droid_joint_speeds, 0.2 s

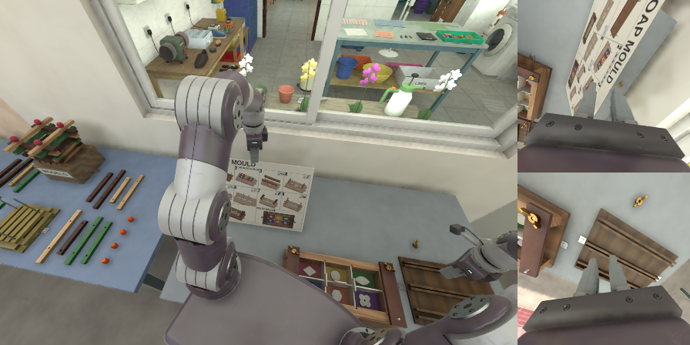R joints 33 33 29 81 0 38 89, 425 -425 154, 0 0 -100, 85 -53 0, 22. L joints 15 13 22 90 0 55 -70, 443 289 306, -1 -1 -100, 82 57 -1, 28. Torso joints 828. Base. Camera 10 36 839, 55 30 -78, 47 -88 0

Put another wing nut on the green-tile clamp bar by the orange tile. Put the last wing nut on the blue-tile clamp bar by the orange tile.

[0.02, -0.04, 0.01, 0.04, 0.01, -0.02, -0.02, 0.76, 0.01, -0.05, 0.01, 0.05, 0.00, -0.02, -0.01, 0.70, 0.000, 0.214, -0.030, -0.43]
